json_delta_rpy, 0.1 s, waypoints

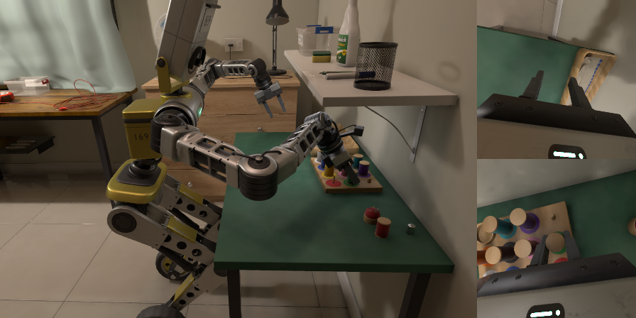R 583 -183 761, 58 -1 -82, -2 -100 0, 29. L 408 294 830, 42 -3 -91, 90 -6 42, 49. Base. Camera 246 -1012 1212, -1 91 -42, 100 0 -3

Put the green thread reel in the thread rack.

{"right": {"position": {"x": 0.1, "y": 0.1, "z": -0.9}, "rotation": {"roll": -0.5, "pitch": 0.4, "yaw": -0.5}, "grip": 0.35}, "left": {"position": {"x": 0.6, "y": -0.1, "z": -0.1}, "rotation": {"roll": 0.0, "pitch": -0.3, "yaw": 0.0}}}
